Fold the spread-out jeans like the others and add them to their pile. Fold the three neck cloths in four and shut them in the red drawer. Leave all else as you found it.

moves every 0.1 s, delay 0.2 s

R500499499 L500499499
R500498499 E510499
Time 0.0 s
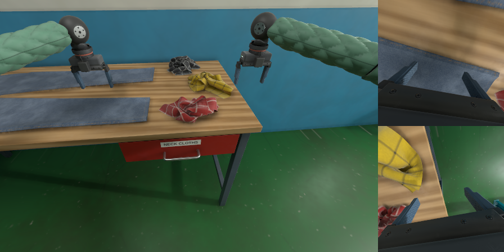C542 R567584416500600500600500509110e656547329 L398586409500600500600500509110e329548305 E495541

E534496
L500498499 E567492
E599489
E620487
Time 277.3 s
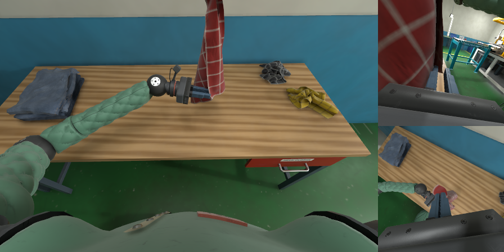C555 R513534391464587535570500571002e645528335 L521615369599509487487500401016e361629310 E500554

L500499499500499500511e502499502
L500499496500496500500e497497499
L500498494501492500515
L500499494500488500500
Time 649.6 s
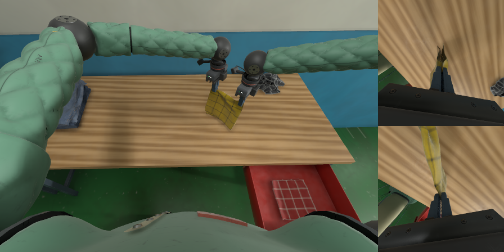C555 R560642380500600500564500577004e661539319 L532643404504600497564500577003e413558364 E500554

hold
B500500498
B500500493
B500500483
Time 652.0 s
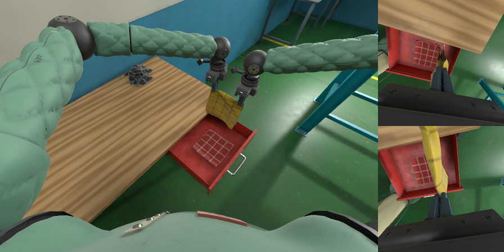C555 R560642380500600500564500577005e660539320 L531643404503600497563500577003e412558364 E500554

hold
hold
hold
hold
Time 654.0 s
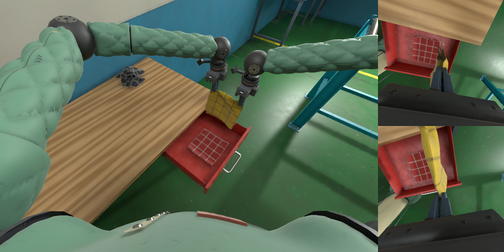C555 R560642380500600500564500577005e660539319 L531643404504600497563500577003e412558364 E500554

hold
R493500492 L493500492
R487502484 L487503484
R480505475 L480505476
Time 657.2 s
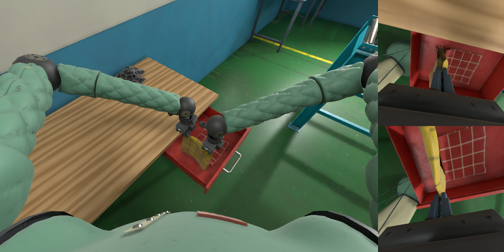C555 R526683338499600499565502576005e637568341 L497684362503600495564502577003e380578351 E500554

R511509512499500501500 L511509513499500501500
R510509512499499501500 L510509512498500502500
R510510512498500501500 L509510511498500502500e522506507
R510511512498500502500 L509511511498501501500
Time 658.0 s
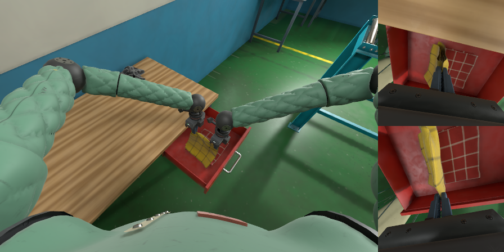C555 R536693349494600493564509576005e643570336 L507694374498599490564509576003e395584356 E500554

R510512512498500502500 L510512512499500502500
R510512511498500501500 L510512512499500502500
R510513511498500501500 L510513511498500502500
R509514511498500502500 L509514511498500502500
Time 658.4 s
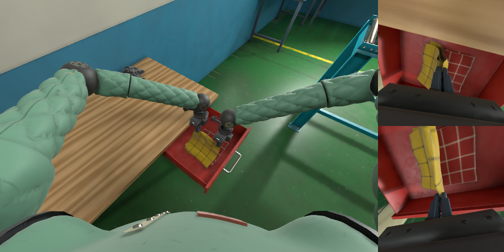C555 R541699355491599490563513576005e644571334 L512700380495599487564513576003e404588357 E500554

R509514512498500502500 L509513512498500501500e528512502
R510515512498500502500 L510514512498500501500
R510515511498500502500 L510515511498500501500
R510515511498500501500e495509502 L509515510498500502500
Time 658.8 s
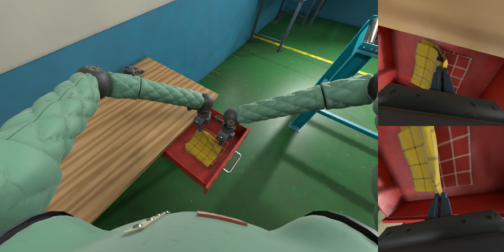C555 R545706361488598486563518576005e645574333 L516707385492598483563518575003e413592358 E500554

R508513511498500501500e492510504 L508513511499500502500
R507513509498500502500e494511502 L508513510499500502500
R507513508 L507513508498500502500
R506511507499500501500 L507511507
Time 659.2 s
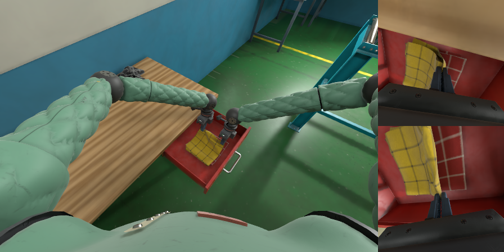C555 R549713366486597483562522575005e644577333 L520714390490597480562522575003e423597357 E500554

R505510506 L505510507
R505510506499501501500 L505510505499500501500
R505509505 L504509505
R504509505499500501500 L504509505499500501500
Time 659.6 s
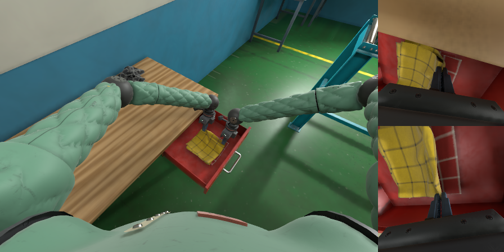C555 R552719369484597481562525574005e643581332 L523719394488597478562525574003e430602356 E500554

R503508504 L503508504
R502506502 L502506502
R501503501500500500500 L501503501500500500500
hold
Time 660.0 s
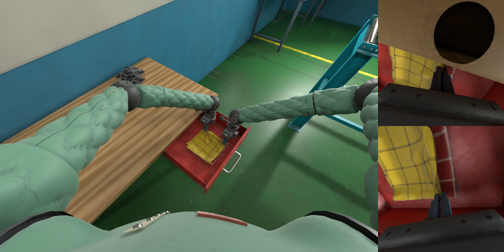C555 R554724372483596480562527574005e642584332 L525724396487596476562527574003e436606355 E500554

R499499499 L499499499
R499498500500500500500
hold
hold
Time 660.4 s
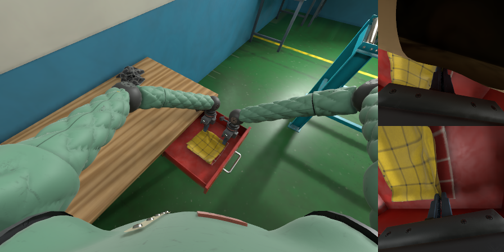C555 R554724372482596479562527574005e642585332 L525725396487596476562527574003e438607354 E500554

hold
hold
R499499499500500500504 L499498499500500500510
L499498499500500500506
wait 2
R500498499500500500507 L500498499500500500506
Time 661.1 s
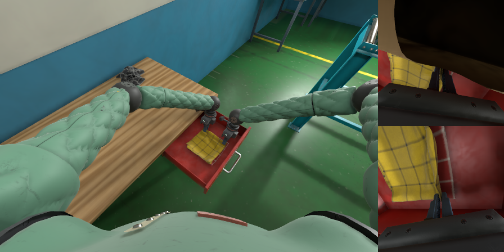C555 R554725372482596479562528574006e642585332 L525725396487596476562527574008e438607354 E500554

hold
hold
hold
R499498499500500500504 L499499500500500500504
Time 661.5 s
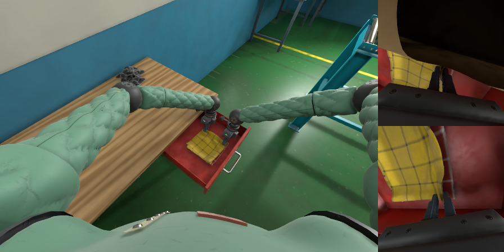C555 R554724372482596479562528574014e642585332 L526725396486596476561527574011e438607354 E500554

R501498501 L500498502
R503498504 L503497503
R505496506 L505495506
R507493508e497499503 L507493509e523501499
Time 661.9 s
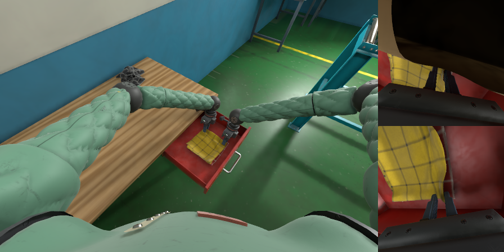C555 R555724373482596479562528574018e642585332 L526725397486596476561527574018e439607354 E500554

R509487509 L508487510
R508483509500500499503 L508483508500500500503
R504488504 L504488504
R500494501
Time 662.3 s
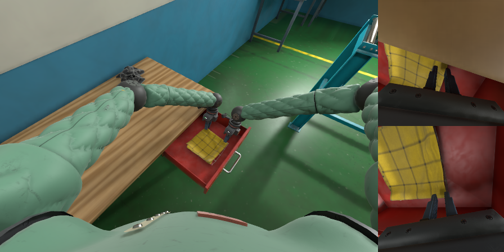C555 R558722376482596479562528574018e643583331 L529722401486596476561527574018e443605355 E500554

hold
hold
hold
hold
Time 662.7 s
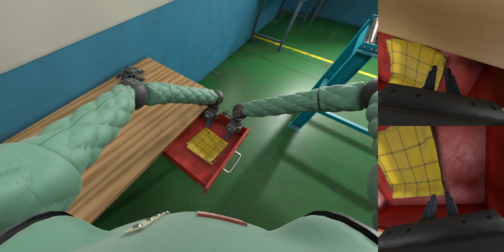C555 R559719378482596479562528573021e644581331 L530719402486596475561528574021e444604355 E500554

R500488499501500499500 L499487499501500499500
R500475498502500499500 L499475499502500498500
R500462498503500498500e507480500 L499462500503500498500e491480508
R500455498504500497504e507475500 L500454498504500497504
R500453499504500496500e507476499 L500452500504500497500
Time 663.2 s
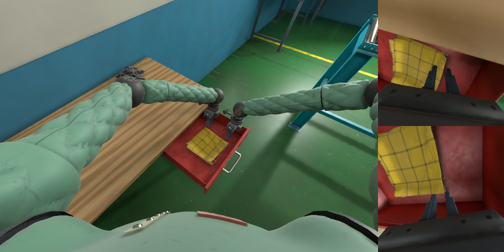C555 R559714378483596480562526574021e645578330 L530715402487596477562526574021e440601356 E500554

R500457498504499497505e507478498 L499456499504501497508
R500462499505498499500 L496459501505503498500
R499464500506497501500 L491458504507505499504
R498468500506496503500 L483460508508507501500
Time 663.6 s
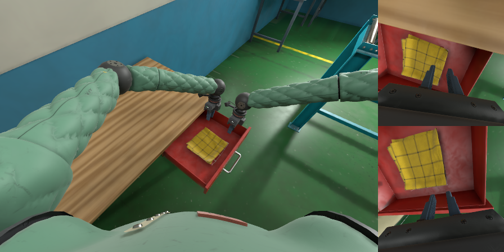C555 R560695378487598486563519575026e651565329 L530696402491598483563518575029e431588361 E500554

R498469500507496504500 L475460513509508501505e480471504
R498470500508496504500 L467460517510509501500e476469503
R497472500508495504503 L461463520510509501504e471471500
R497475500507495504500 L459470520509508501500
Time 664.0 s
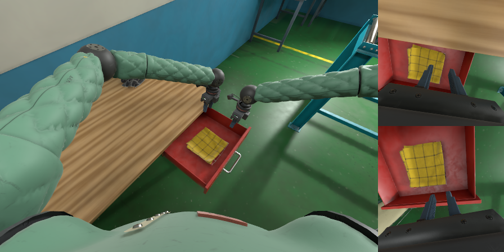C555 R559681378484599495558513580026e658559322 L524678406490599496570509570038e420575363 E500554

R497477500507496504504e508494491 L459476522509508501504
R498479500507496505500e508496490 L461485520508508502500
R498480500506495506500e509497489 L462492519507507502500
R498482500504495508500 L464496518506506502500
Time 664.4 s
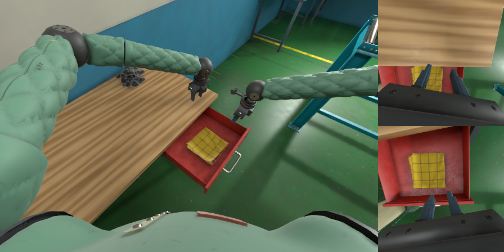C555 R559670379478597506552507585030e664554316 L507665416490599512579500561046e404562362 E500554

R497481500504496509500 L464498517505506502500
R496481500504496509500 L464497517504506502500e485500495
R496482500503495508500 L463498518504505501504e485497495
R496482501503495509500 L461498519504505501500
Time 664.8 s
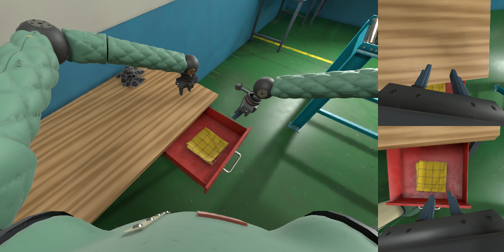C555 R558662379467594511545506589030e669553309 L491663424489597523585498553046e393559359 E500554

R496481501503495509500 L461498518504505502505
R496481501503495509500e504503493 L461497519505506502500
R496483501504496509500e503504494 L461498519505506502500
R496484501504496509500e503504495 L459498519504505502500
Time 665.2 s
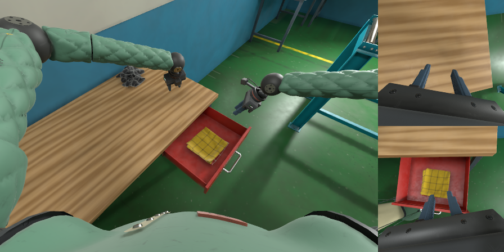C555 R557654380454588512537507592030e674553303 L474662433488595529589497545051e383555356 E500554

R496484501503495509500 L459499519504505502503
R496484502503495509500 L459498520504505502500e487504493
R496484503504495509500 L457497521504505502500e488500493
R496486502503496509500 L458498521504506502500e490503494
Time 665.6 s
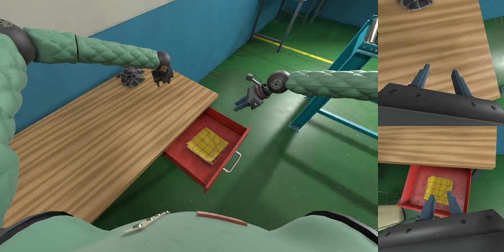C555 R556647381442580513530506595030e677554298 L458662442489593536593497537054e374555351 E500554

R496486502503496509500 L457498521505506502503e489504493
R496488503504495509500 L457499520504505501500e491504494
R496488503504495509500 L454498522504505502500e492505494
R496489503503495509500 L455497523505506502500e493507495
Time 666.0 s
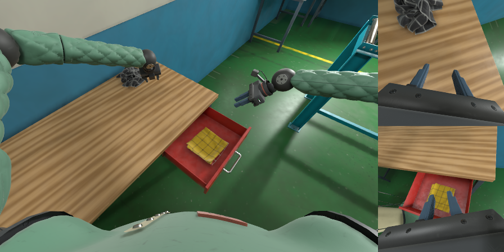C555 R555642383431571512523505597030e679558294 L440662452489590543596498529057e366554347 E500554

R496491503503496509500 L455498522505506502500e494509496
R496492503503496510500 L453498522504505502500e495509496
R496491504504495509500 L456496522504505501503e498508498
R497495503503496507500 L462498518504504501500e500509499
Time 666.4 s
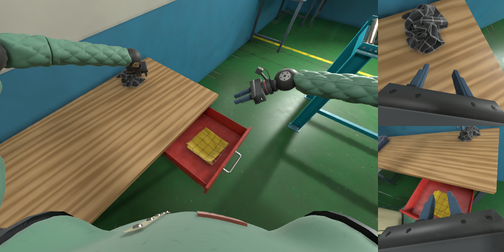C555 R553638385421560510515503599030e680563292 L420662462491587549598499520057e360554342 E500554

R497496501502498505500 L473499512503503501500e505509504
R499497500501499503500 L486498506e508507506
Le508506505
R499498499 L500498498
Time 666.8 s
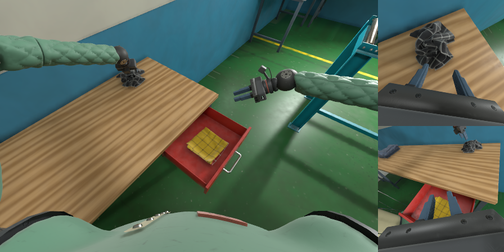C555 R553636386414550508509500600030e680568291 L404662470493584554599500514060e356555340 E500554

hold
hold
hold
hold
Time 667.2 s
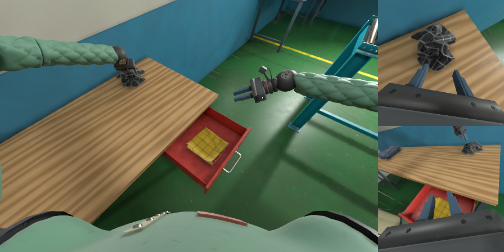C555 R552636387414550508509500600030e679569291 L403662471492584554599500514060e356556340 E500554

hold
hold
R499498498
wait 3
L497507497500502500500
L496516496500504500497
L495525494499506500500
L494529495499508500500
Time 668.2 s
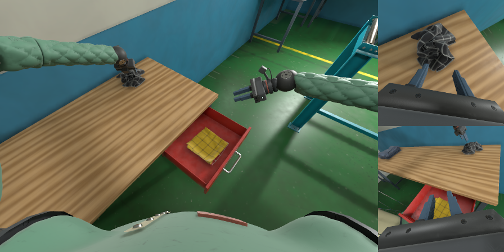C555 R552636386414550508509500600030e679569291 L403663471493584554599500513060e356556340 E500554

L495528496499509500500e512521507
L496525497500508500500e513520508
L497521500500505500500e514521507
L498520501e517521509
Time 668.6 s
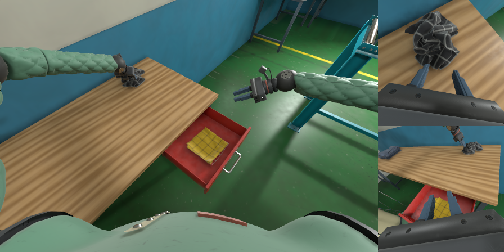C555 R552636386414550508509500600030e679569291 L401676469499585553600500502057e357563339 E500554

L499516504500501500500e519519510
L499515504e520519511
L500513506
L501510508
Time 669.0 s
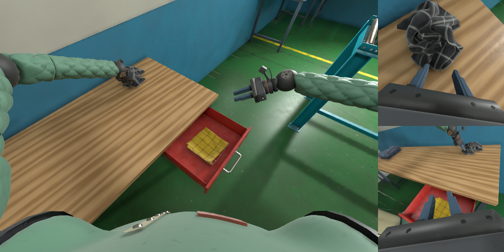C555 R552636386414550508509500600030e679569291 L400685471502585553600500497057e360568341 E500554

L501507508
L501503506
hold
hold
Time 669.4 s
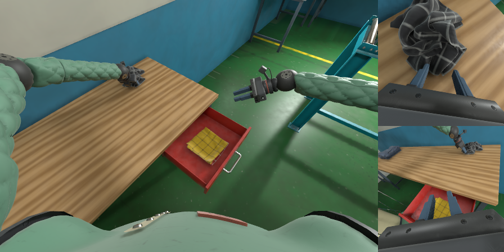C555 R552636386414550508509500600030e679569291 L400690474502585553600500497057e365573343 E500554

L499498498500500500477
hold
hold
hold
